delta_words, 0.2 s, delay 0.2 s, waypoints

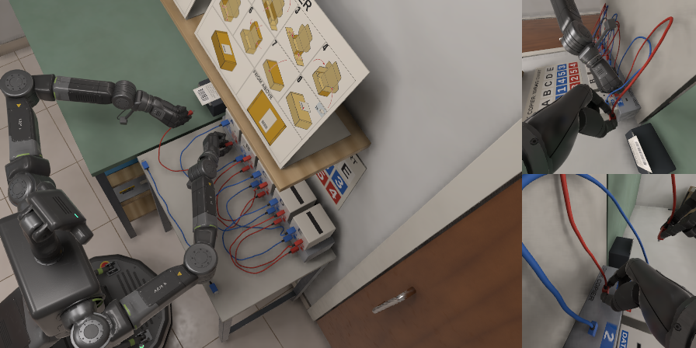R 4 1499 794, 71 57 42, -52 0 86, 0, tips 16 36 124, 16 60 127, 6 44 65, -10 43 57, -22 41 52. L -139 1407 856, 66 56 51, -61 0 79, 1, tips 15 -35 125, 16 -58 127, 7 -44 64, -10 -43 58, -21 -42 52. Base. Camera 1544, 8 91 41, 100 -8 0

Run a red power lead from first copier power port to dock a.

R right 2 tipaway 0 close 1t500513496i502486495m500501499r499500500l500500500 L right 1 tipaway 0 close 1t501489497i501510497m500500500r500499499l500500500 B500500500
